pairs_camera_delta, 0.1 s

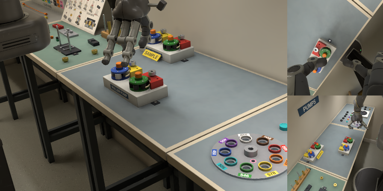R -19 -135 1216, 9 89 44, -47 43 -77, 43, tips 0 -35 158, 30 123 158, 0 32 160, -30 124 158. Base. Camera 602, -10 -89 -44

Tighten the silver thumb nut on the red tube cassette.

position x=+5 y=-5 z=+9 rotation rx=-1.2 ry=-10.7 rz=-5.2 grip=-12 thumb thumb_x=+0 thumb_y=+7 thumb_z=+0 index index_x=+0 index_y=+2 index_z=-1 middle middle_x=+0 middle_y=-5 middle_z=+0 ring ring_x=+0 ring_y=+1 ring_z=-1
